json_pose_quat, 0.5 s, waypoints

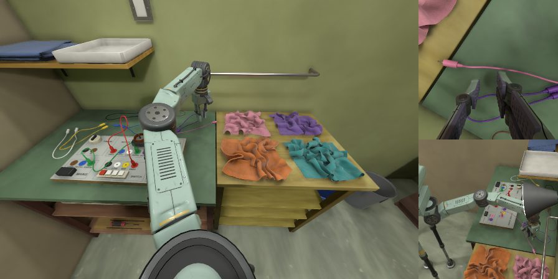R 898 -95 68, 2 1 -100, -43 90 0, 26. Base. Camera 237 -15 514, 72 -13 -69, -18 -98 0
{"arm": {"position": [0.898, -0.095, 0.068], "rotation": [0.009, -0.223, 0.975, 0.003], "gripper": 0.026}, "base": [0.000, 0.000, 0.000]}

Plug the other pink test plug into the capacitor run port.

{"arm": {"position": [0.902, -0.125, 0.068], "rotation": [0.086, 0.128, 0.988, -0.012]}}
